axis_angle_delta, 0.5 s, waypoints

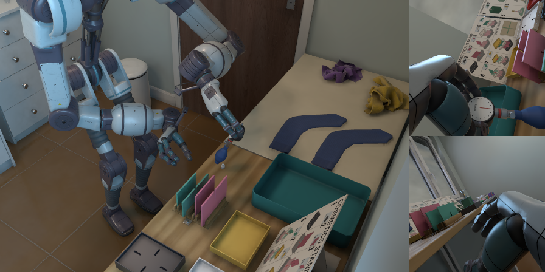R 422 18 682, 94 -16 -30, -2 -91 40, 56, tips 21 20 153, 34 96 155, 9 97 155. L 628 74 921, 53 28 -80, -77 54 -33, 47, tips 20 -24 153, 31 -93 155, 6 -89 154. Camera 1277 -725 1769, -53 54 -65, 72 70 0

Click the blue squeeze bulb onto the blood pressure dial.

right position: 0.0 -0.1 -0.1; rotation: 0.27 0.64 -0.72 0.7; gripper: 5.6; thumb: 0.0 0.0 0.1
left position: -3.3 -1.5 -0.5; rotation: 0.79 -0.62 0.02 23.3; gripper: 3.2; thumb: 0.4 -3.8 -1.1; index: -0.1 2.7 -0.7; middle: 0.0 1.3 -0.4
